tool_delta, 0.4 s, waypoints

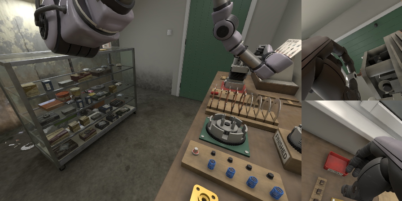R 124 56 11, 0 100 0, 73 0 -69, 24, tips 15 27 124, 22 66 126, 5 66 125, -11 41 66, -27 38 60. L 628 99 847, -46 -1 89, -86 27 -44, 4, tips 16 -31 108, 22 -55 111, 5 -45 63, -12 -43 56, -28 -40 51. Base. Camera 1143, 0 46 89, 100 -1 0

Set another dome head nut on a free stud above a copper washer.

R500500500500500500501t500499500i500500500m500501499r500500500l500500499 L506501500500500502496t501495498i499506497m500500501r500500500l500500500 B500500500
